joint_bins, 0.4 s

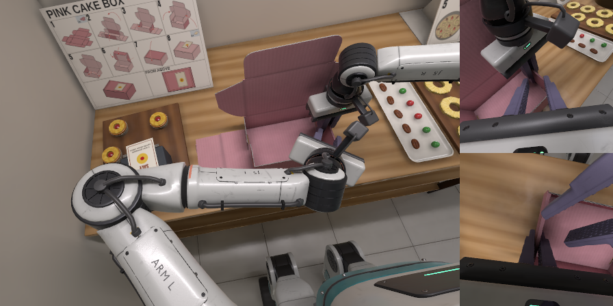R joints 95 11 -104 80 -84 81 -114, 488 -29 32, 0 -5 -100, -4 100 -5, 8. L joints 90 38 -101 137 36 -63 75, 431 1 110, 59 -46 -66, -63 -78 -1, 35. Torso joints 322. Base. Camera 209 248 627, 41 0 -91, -17 -98 -8

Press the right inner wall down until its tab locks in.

128 128 128 128 128 128 128 18 120 121 120 125 107 126 141 70 129 128 128 128
